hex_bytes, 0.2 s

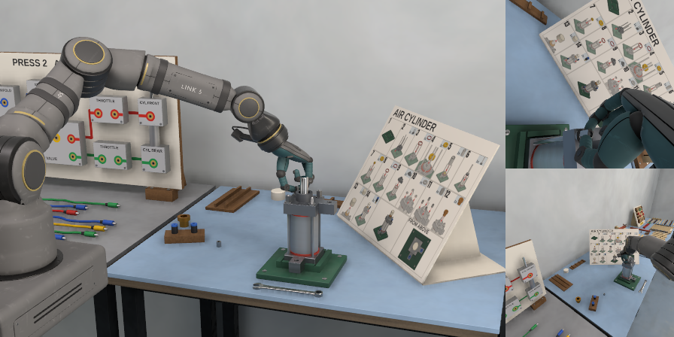R 80 463 1437, 4 99 -16, 91 3 41, 0, tips 13 29 91, 16 46 91, 5 37 57. Base. Camera 1414, -1 27 96, 100 2 0

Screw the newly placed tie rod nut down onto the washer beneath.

7F07E282A8C57FDCEDFFF800800800800800800800800800800800800
